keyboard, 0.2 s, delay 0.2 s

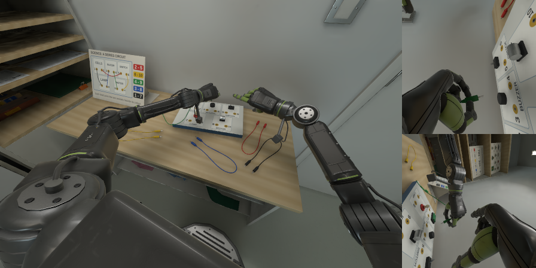R 192 344 489, -25 55 80, -82 -56 12, 72, tips 15 -12 123, 16 105 124, 6 44 74, -10 40 66, -21 39 60. L 53 410 646, 5 57 82, -94 30 -15, 1, tips 18 -35 106, 20 -56 108, 7 -45 63, -10 -43 56, -22 -42 51. Base. Head 26 48. Camera 537, 0 74 67, 100 0 0

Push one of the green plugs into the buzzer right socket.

R> x1 L> d7 f20 i1 e2 j5 x1
